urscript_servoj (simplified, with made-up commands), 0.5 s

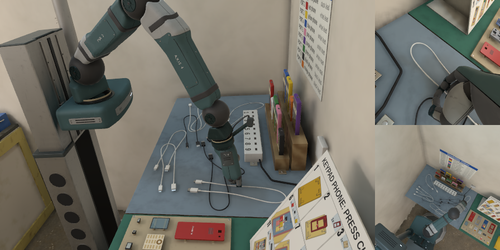R joints 25 48 104 17 70, 544 -187 16, 18 54 -82, 2 -84 -54, 0, tips 18 38 107, 20 50 108, 7 45 63. Torso joints 682. Base. Camera 521 -946 606, -13 88 -46, 99 9 -11
servoj([0.4394, 0.8399, 1.8224, 0.3021, 1.2218])
rq_move(255)
set_thumb([0.018, 0.038, 0.107])
set_index([0.020, 0.050, 0.108])
set_middle([0.007, 0.045, 0.063])
set_torso([0.682])
set_base([0.000, 0.000, 0.0000])

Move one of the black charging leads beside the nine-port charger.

servoj([0.4631, 0.8828, 1.7433, 0.3389, 1.2265])
set_thumb([0.018, 0.042, 0.105])
set_index([0.020, 0.047, 0.106])
set_middle([0.006, 0.045, 0.066])
set_base([0.000, 0.000, -0.0003])
